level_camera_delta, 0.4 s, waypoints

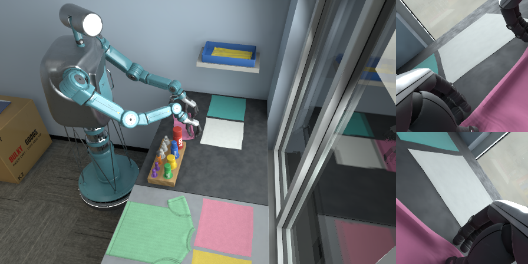R -4 1176 1252, 4 99 -13, 100 -4 2, 19, tips 15 30 125, 21 64 126, 4 64 126. L -24 1176 1435, 1 99 -14, -99 3 15, 23, tips 15 -28 125, 21 -66 126, 4 -65 125. Base. Camera 1193, 1 68 73, 100 -2 0

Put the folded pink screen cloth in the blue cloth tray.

R500503500500500500501t500500500i500500500m500500500 L500504500500500500499t500500500i500500500m500501500 B500500500
